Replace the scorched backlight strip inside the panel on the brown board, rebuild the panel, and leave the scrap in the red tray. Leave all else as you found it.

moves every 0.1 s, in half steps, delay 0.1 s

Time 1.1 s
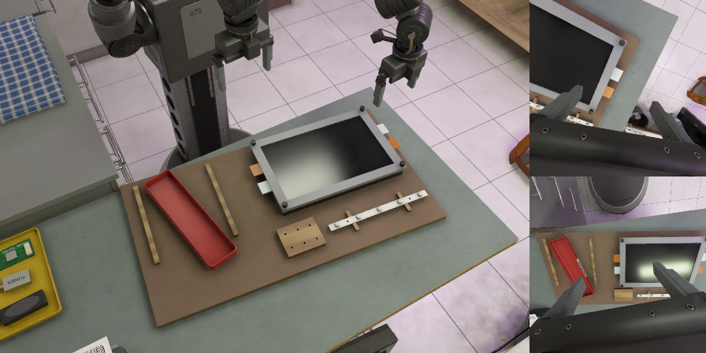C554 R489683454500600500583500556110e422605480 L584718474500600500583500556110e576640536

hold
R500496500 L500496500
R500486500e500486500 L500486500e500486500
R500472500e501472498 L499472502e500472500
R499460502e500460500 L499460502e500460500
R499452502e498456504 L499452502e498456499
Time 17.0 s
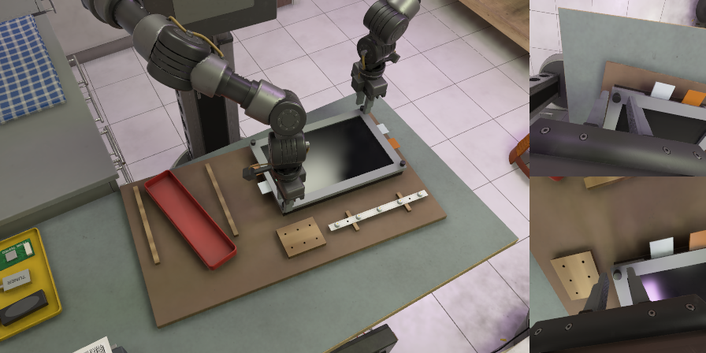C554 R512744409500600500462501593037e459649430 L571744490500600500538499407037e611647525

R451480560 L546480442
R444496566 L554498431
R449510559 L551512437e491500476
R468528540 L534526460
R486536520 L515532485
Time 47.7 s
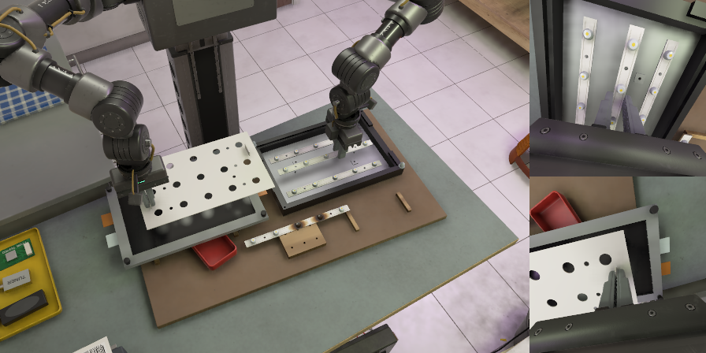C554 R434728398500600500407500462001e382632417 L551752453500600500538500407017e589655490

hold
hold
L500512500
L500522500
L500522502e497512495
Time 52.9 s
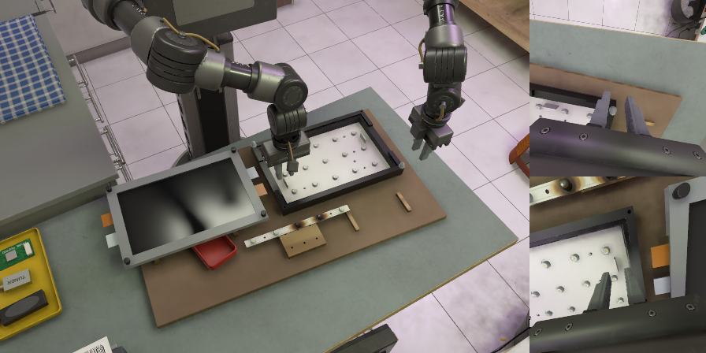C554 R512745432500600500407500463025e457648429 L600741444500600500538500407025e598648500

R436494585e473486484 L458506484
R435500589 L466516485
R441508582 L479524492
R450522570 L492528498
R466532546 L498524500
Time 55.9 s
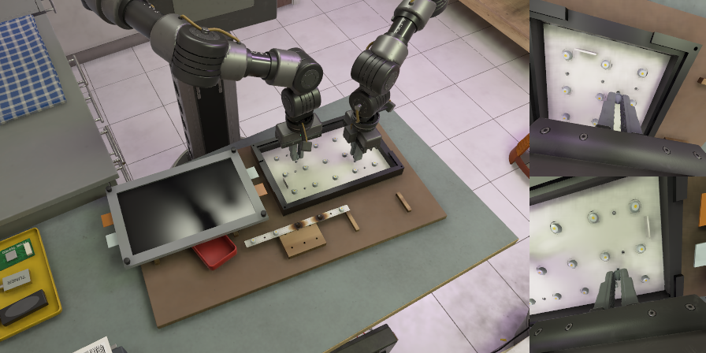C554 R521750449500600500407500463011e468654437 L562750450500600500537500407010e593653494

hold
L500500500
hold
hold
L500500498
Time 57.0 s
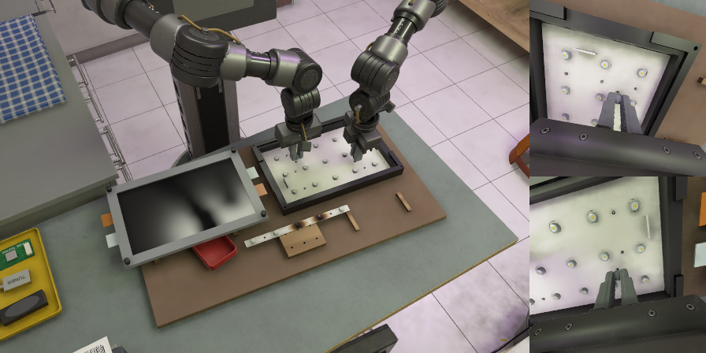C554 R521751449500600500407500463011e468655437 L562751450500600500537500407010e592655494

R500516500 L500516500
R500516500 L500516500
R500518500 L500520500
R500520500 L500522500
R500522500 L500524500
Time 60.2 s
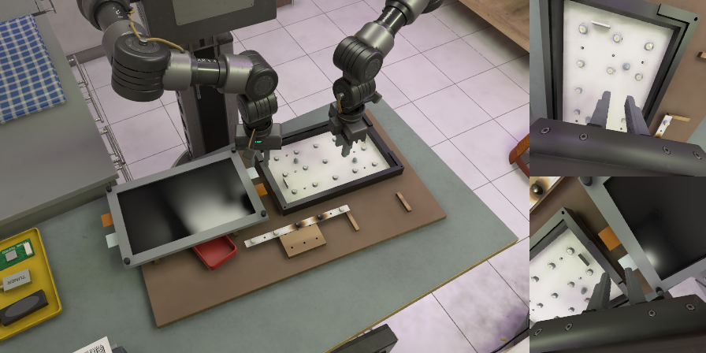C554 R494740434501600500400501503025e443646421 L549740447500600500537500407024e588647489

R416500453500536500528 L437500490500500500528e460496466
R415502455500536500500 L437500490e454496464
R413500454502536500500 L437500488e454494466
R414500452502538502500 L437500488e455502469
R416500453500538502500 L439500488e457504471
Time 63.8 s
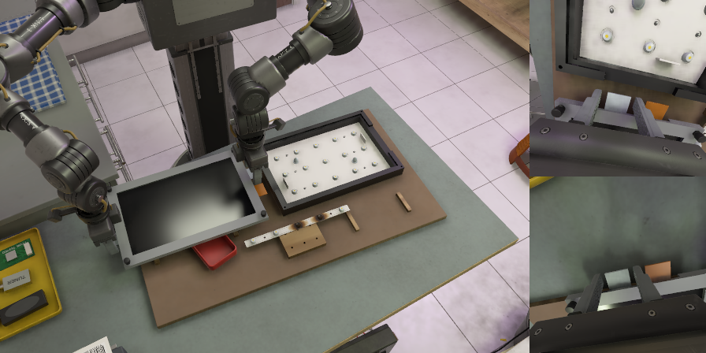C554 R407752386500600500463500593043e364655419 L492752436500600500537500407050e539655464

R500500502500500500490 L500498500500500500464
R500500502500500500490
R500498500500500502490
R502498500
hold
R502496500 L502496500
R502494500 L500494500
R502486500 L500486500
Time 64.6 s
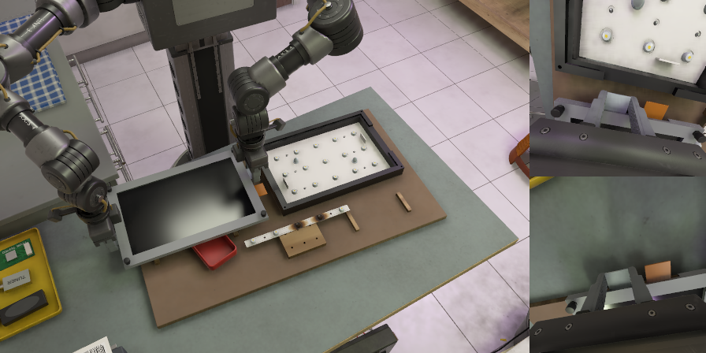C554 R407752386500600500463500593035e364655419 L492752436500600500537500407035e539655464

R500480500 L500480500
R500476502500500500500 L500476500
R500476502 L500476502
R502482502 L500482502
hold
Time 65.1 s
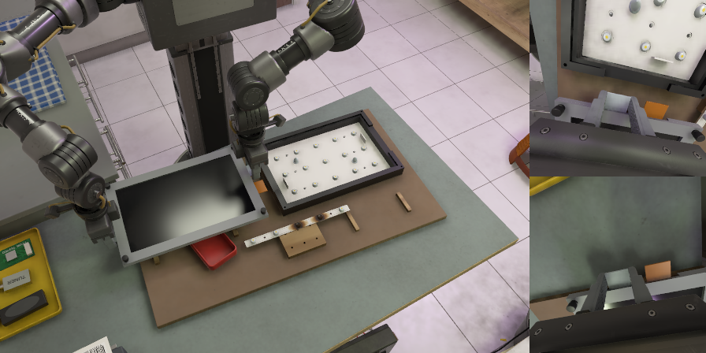C554 R407748386500600500463500593035e364653420 L492748436500600500537500407035e539652464

hold
hold
R513494507 L511494506
R526490511 L526490511
R541484518e524484491 L542486516
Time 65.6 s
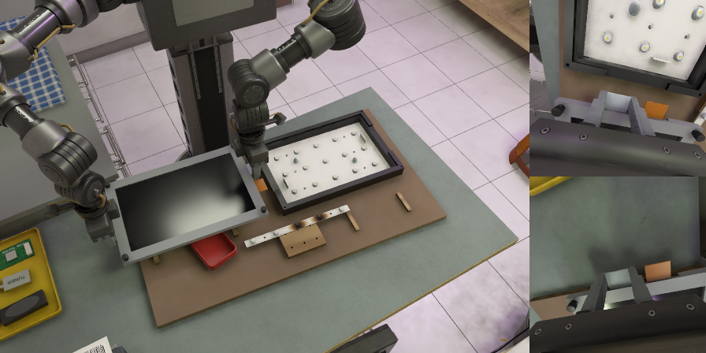C554 R409746387500600500463500593035e365652419 L493746437500600500537500407035e542651465

R553482523e533482488 L553482523
R568480530e542490486 L566480529
R577480534 L577482534e578474530
R586482538 L586482538
R592486541 L590488540
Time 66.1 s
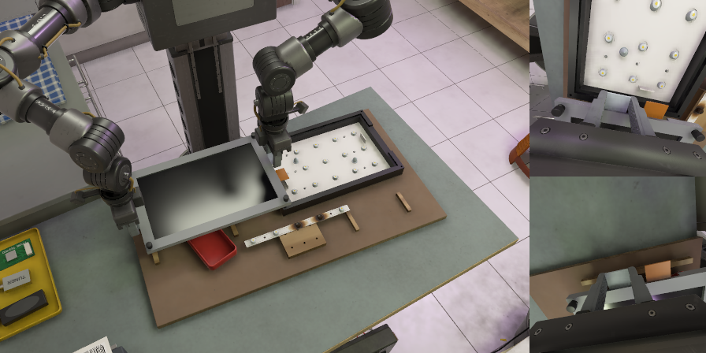C554 R426742394500600500463500593035e377649415 L510742444500600499537500407035e561645471

R594488541e573492484 L594492541
R596492539e586482487 L594496541
R596496539e585482490 L594498541
R594496541e583494494 L592500541
R594496541e582498498 L592498541
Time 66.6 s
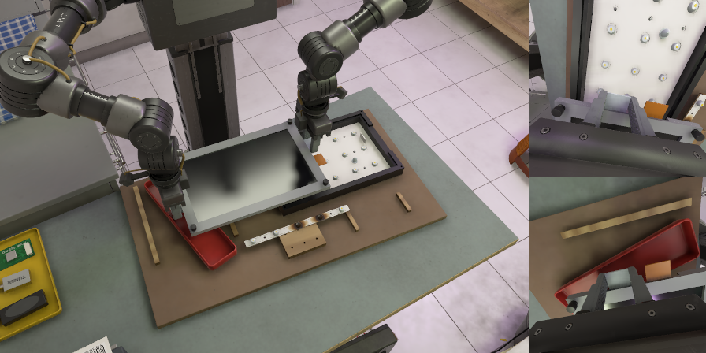C554 R451741404499600500463499593035e399647412 L535741454499600499537499407035e583644486

R594496541501496496500 L592498541
R594496541 L592498541
R594496541 L594498541
R594498541 L594500541e553494572
R592498541 L592500541
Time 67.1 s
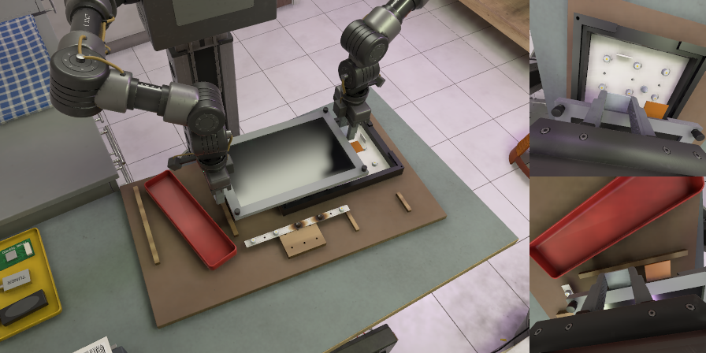C554 R473741414499600501463499593035e418648413 L558741464499600499537500407035e598643501

R588496538e587496525 L586498538
R581498534e586486531 L579498536
R568500528e568490528 L566502529
R551506522e551502522 L551508522
R528516514 L528516512
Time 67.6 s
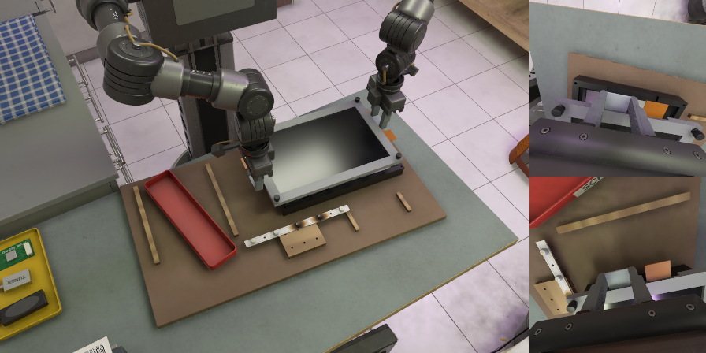C554 R496741423499600501463499593035e440647420 L580742473499600499537499407035e608643520

R509520504 L509522504
R498514498 L498514500
R498502498498498498500
L498498500
R498496502
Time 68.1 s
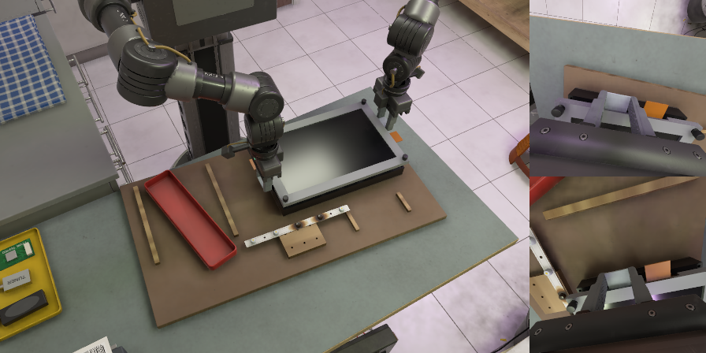C554 R499745424500600501463499593035e445649421 L584745475500600499537499407035e610646522

R498498500 L498500500
R498504498 L498504498
R498508498 L499510496
R498510498 L498512498
R498512500 L498512500
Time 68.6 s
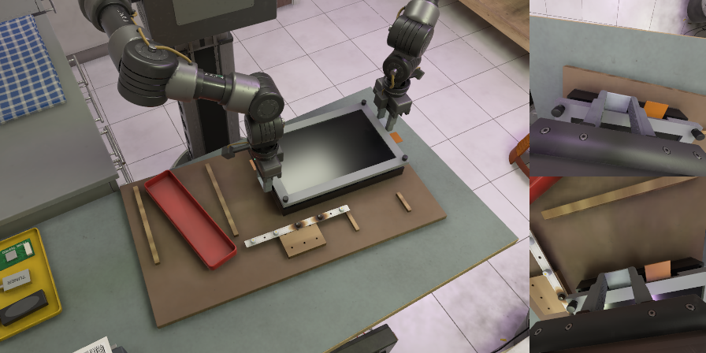C554 R499747424499600501463499593035e445651421 L584747475500600499537499407035e609647521

R498510500 L498510502
R498508500 L496508499
L496504499
hold
L498498500
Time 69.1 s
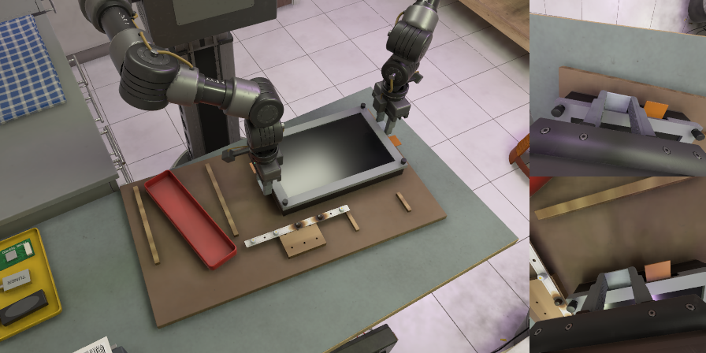C554 R499749424500600501463499593035e445653421 L584749475500600499537499407035e609649521

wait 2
R498498498 L498500500
R498502498 L498502500
R498504500 L498504500
R498504500 L498506500
R500506500 L498506500
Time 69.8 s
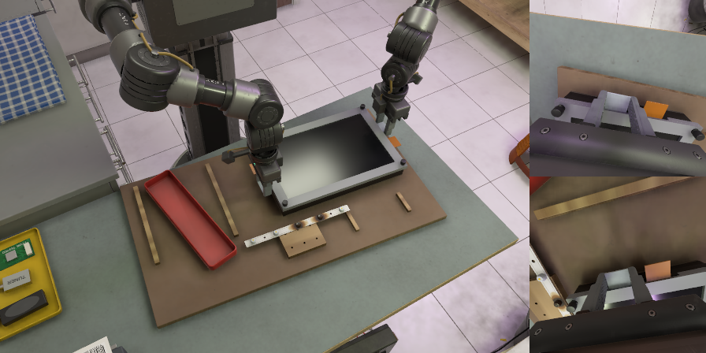C554 R499750424500600501463499593035e445653421 L584750475500600499537499407035e609649520

R500506502 L500506502
R500504502 L500506502
R500502500 L500504500
R500500500
L498500502
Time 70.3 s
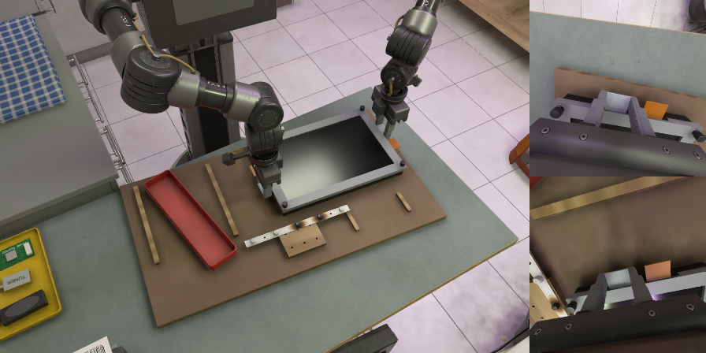C554 R499752424500600500463500593035e445655421 L584752475500600499537499407035e609650520

hold
hold
R500502500500498500517 L498500502502500500517
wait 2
L500500500
R498496500 L500496500
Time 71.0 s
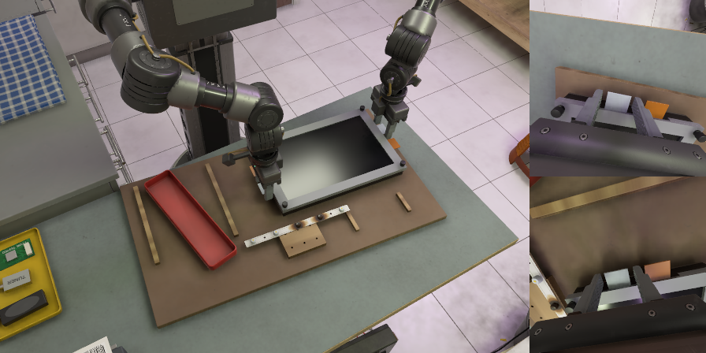C554 R499752424500600501462499593052e445655421 L583752475500600500537500407052e609650520

R498476500 L500476500
R499454504 L501454496
R495442526 L505444476e495464495
R488446551500500500478 L511446453500500500478e484462476
R483468576e498474502 L515468423e473474452
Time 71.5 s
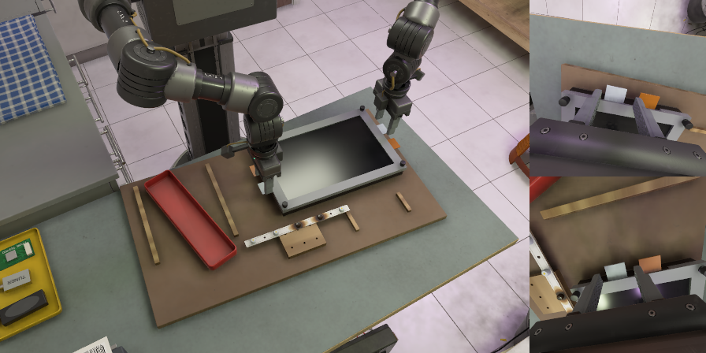C554 R499743428500600500462500593052e443647421 L584743471500600500537500407052e608643518

R479490594e509492506 L519490404
R480500602e518496510 L523498394
R480504600e531488518 L522502398
R483514586e533494519 L518516418
R488526563e528512514 L514528440
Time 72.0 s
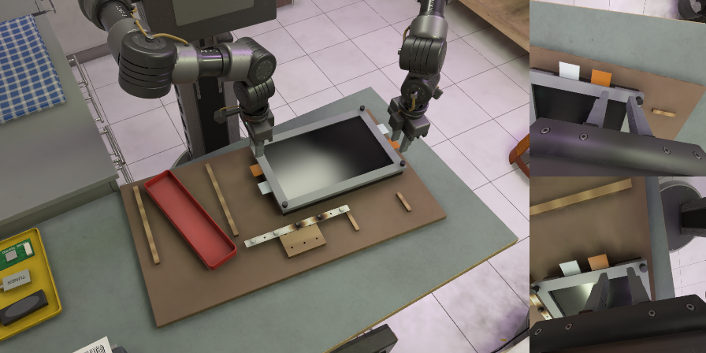C554 R494741453500600500462500592030e449645424 L590741446499600501537501407030e596644499

R491534533 L508534469
R496532511 L502532488
R500520502 L500520500
L500506502
L500500502
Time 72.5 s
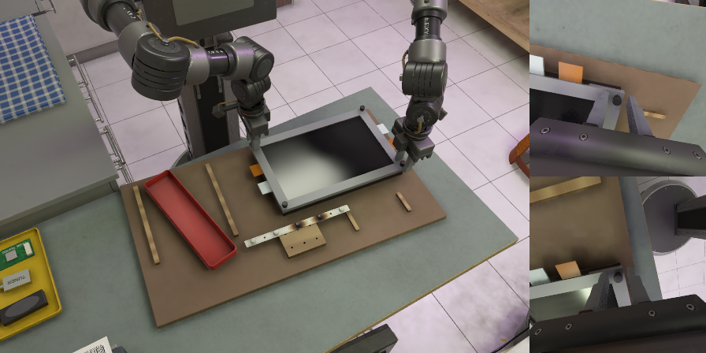C554 R492748459500600500462500593030e451650425 L591747440500600500537500407030e593649495

hold
R498500500500500500470 L500500500500500500470
hold
R500500500
hold
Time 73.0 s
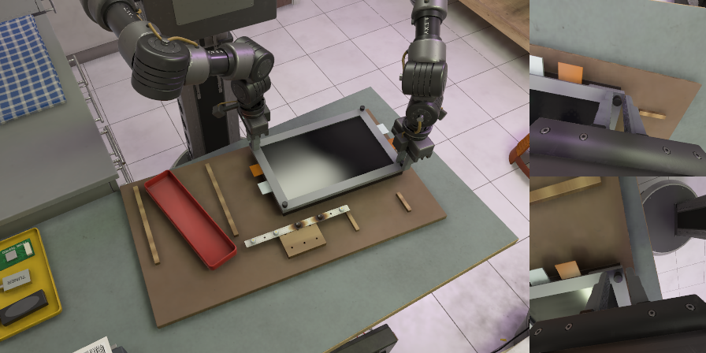C554 R492747459500600500462500592021e451650425 L591748440500600500537500407013e593649495

hold
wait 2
R500504500 L500504500
R500510500 L500510500
R500514500 L500514500
R500516500 L500516500
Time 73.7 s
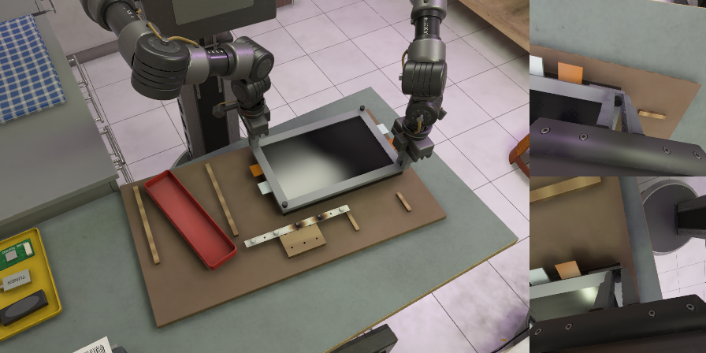C554 R492748459500600500462500593012e451650425 L591748440500600499537499407012e593649495

R500516500 L500518500
L500516500
R500510500 L500510500
R500504500 L500504500
R500498500 L500498500
R500494500 L500494500
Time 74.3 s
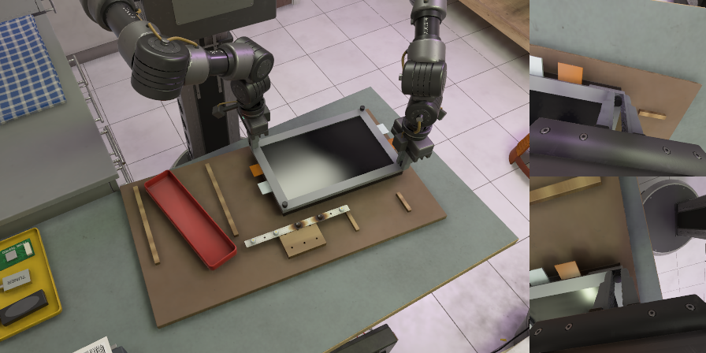C554 R492748459500600500462500592012e451650425 L591748440500600500537500407012e593649495

hold
hold
hold
R500496500 L500496500
R500498502500500500518 L498498500500500500518
R500498502
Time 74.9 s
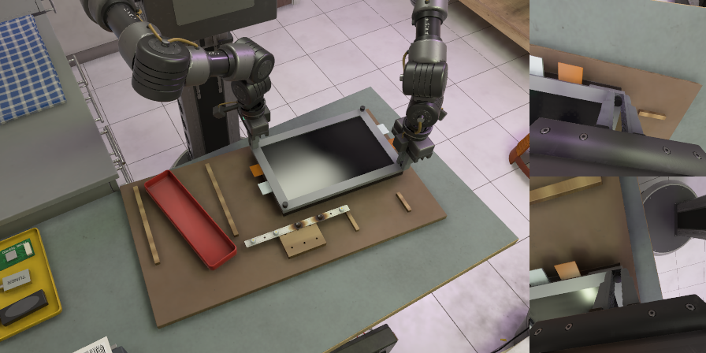C554 R492748459500600500462499592012e451650425 L591748440500600500537500407012e593649495

hold
hold
R500498500 L502498502
R501478496 L499478506
R505458487 L493458513
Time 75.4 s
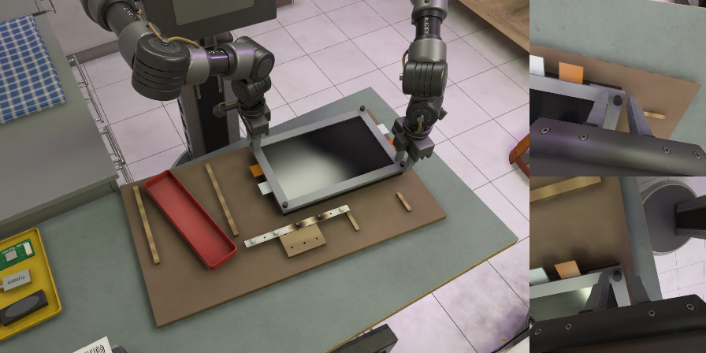C554 R492746459500600501462499592030e451648425 L591746440500600500537500407030e594648496

R517462456 L481462543
R529478426 L468478577
R537492407e491486496 L463492595e544484568
R541498398e500492502 L460498600e542490567
R543500394e509498506 L457500604e536496564
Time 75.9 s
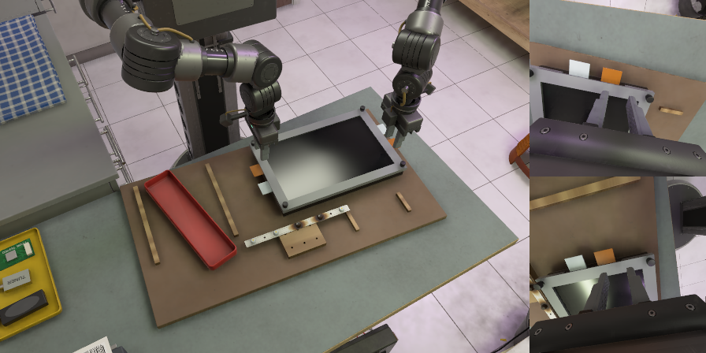C554 R499740442499600501462499592030e448644424 L584740457500600499537499407030e601643507

R541500398 L457500606e529496559
R541500398 L457500606
R540502400 L457502602
R535514417 L464516587
R527528438 L475528564
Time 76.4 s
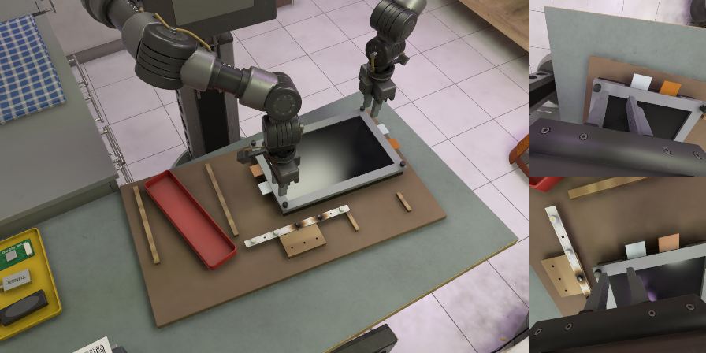C554 R511741413500600501462499592030e456647428 L572741486500600499537499407030e610644524

R515536464 L485534536
R505534487 L493532513
R500522498 L498520502
R500508502
hold
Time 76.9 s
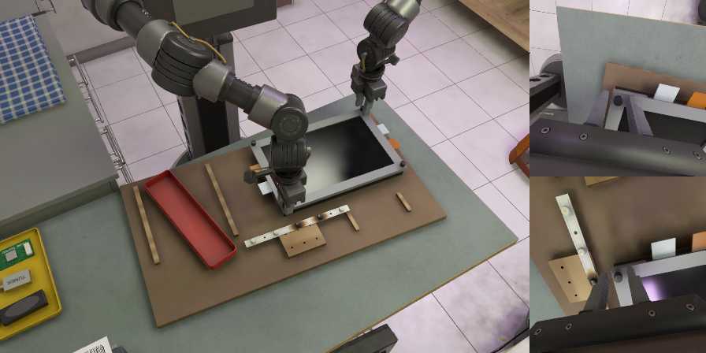C554 R513748408500600501462499592030e460653431 L570747491500600500537500407030e611649525

hold
L500500500
R500500500500502500470 L500500500500500500470
hold
R500500500500500500500
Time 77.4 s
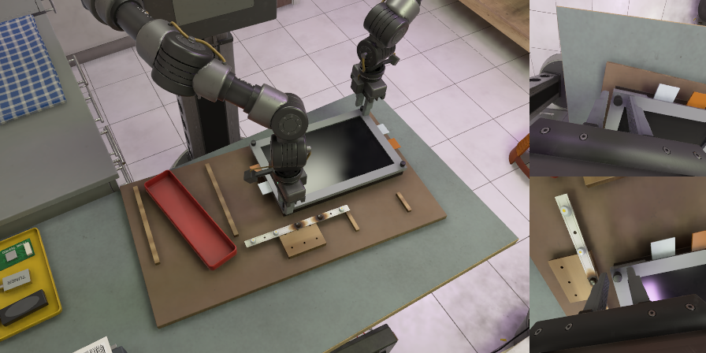C554 R513747408500600500463500593024e460653431 L570747491500600500537500407030e611649525

hold
hold
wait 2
R498504500 L500506500
R498510500 L500510500
R498514500 L500514500
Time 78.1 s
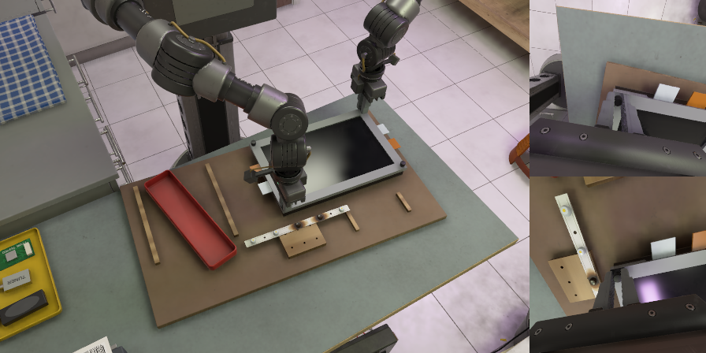C554 R513747408500600500462500593012e460653431 L570747491500600500537500407012e611649525

R500518500 L500518500
hold
hold
R500510502 L500510502
R500504502 L500504502
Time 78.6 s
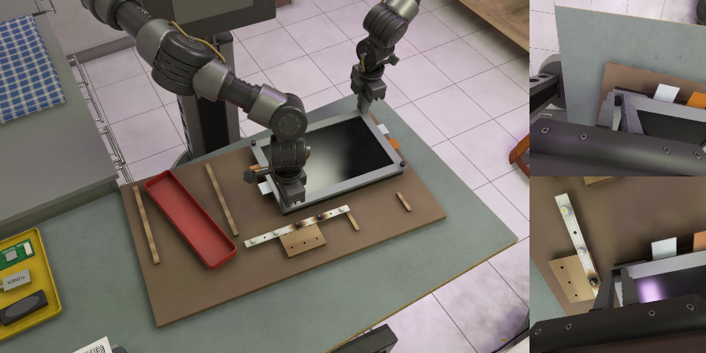C554 R513748408500600500462500593012e460654431 L570748491500600499537499407012e611649525

R500500502 L500498502
R498496502 L500496502
R498494502 L500494500
hold
L498494502
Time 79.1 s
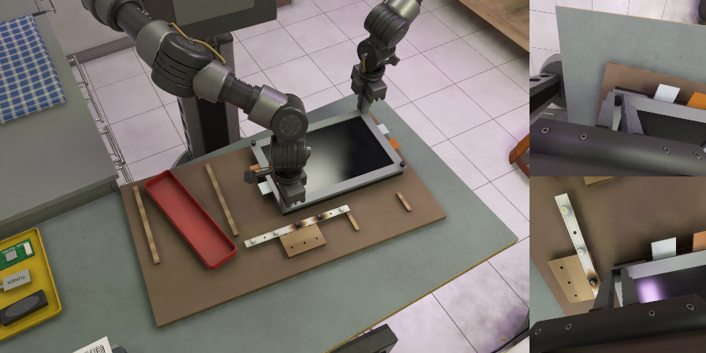C554 R513748408500600500462499593012e460653430 L571748490500600500537500407012e611649525

L498494502
hold
R500496502 L498496502
R500500502500500500518 L498498502500500500518
hold
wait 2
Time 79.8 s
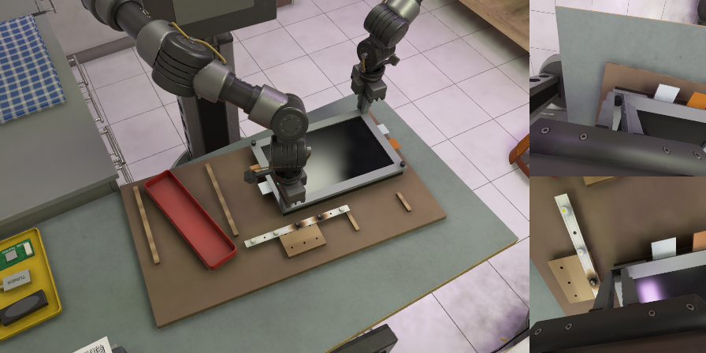C554 R513748408500600500462500593014e460653431 L570748491500600500537500407018e611649525

hold
L500502500
R498496500 L500498500
R498480498 L500480500e500478502
R500466492 L502460502
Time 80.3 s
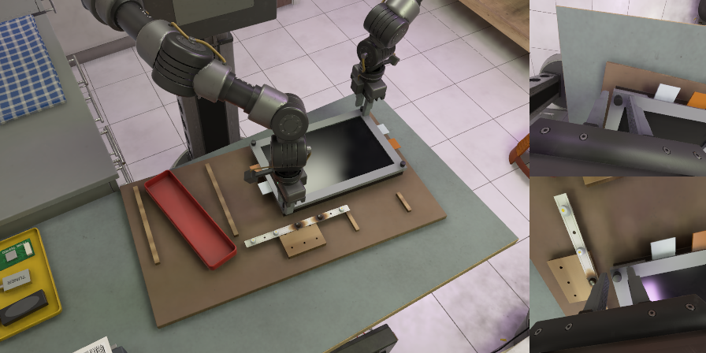C554 R513747409500600500462499593030e460653431 L570747491500600500537500407030e611649525

R498464471500500500497 L509444506
R494474450 L520436510
R494492438 L534440513
R497512442 L542452516
R499524463498500500500 L538464514
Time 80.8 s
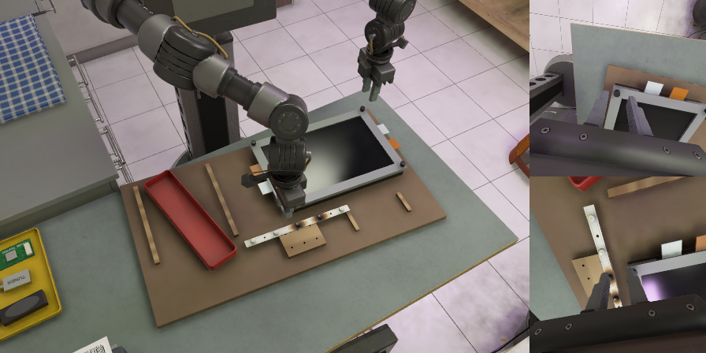C554 R512741399500600501462499593027e463652433 L575733493500600500537500407030e612640533

R499528485 L528476512
R499520496 L513488507
R498506498
hold
L500500500
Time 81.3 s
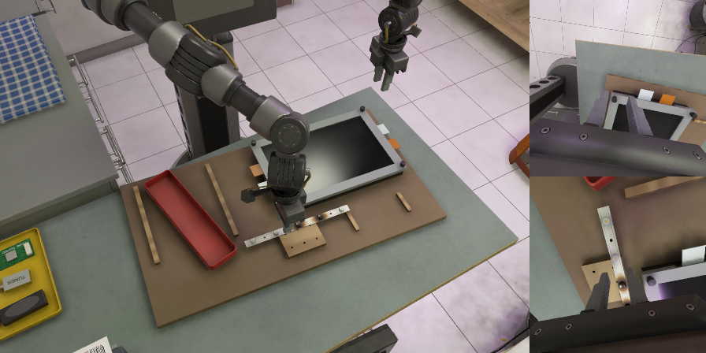C554 R512746394500600500462500593027e466658435 L581728495500600500537500407030e614638541

hold
hold
hold
L498498500
hold
hold
